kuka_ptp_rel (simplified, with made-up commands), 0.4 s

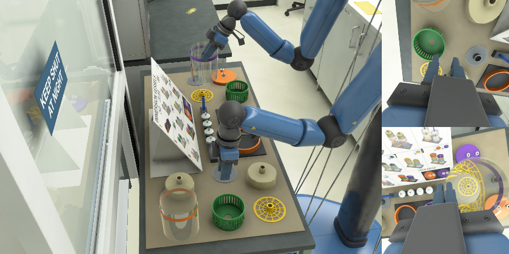R joints 18 8 124 10 -99 -14, 538 -320 267, 57 1 -82, 2 -100 1, 7. L joints 1 19 98 0 -112 0, 553 226 171, 9 1 -100, 2 -100 0, 28. Torso joints 832. Base. Camera 694 1014 1026, -5 -77 -64, -99 10 -5

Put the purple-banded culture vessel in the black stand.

R: PTP_REL {A1 -9.76, A2 -13.19, A3 10.47, A4 -4.65, A5 3.61, A6 5.75}
R: GRIP(0.5)
